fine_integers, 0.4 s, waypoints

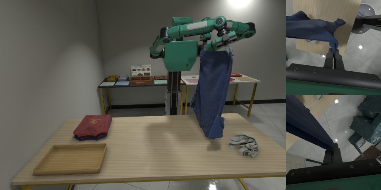R 766 140 693, 50 19 -85, 38 83 41, 3. L 384 136 695, 11 1 -99, -99 -1 -11, 4. Base. Camera 1689 -406 797, -94 1 -35, 2 100 -3
76625,13955,69335,6771,25622,4395,275,38421,13647,69465,-21753,21442,-1058,429,0,0,0

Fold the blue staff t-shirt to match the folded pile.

76546,13760,69455,6760,25611,4408,2,38292,13460,69541,-21747,21448,-1061,536,-1,7,-4
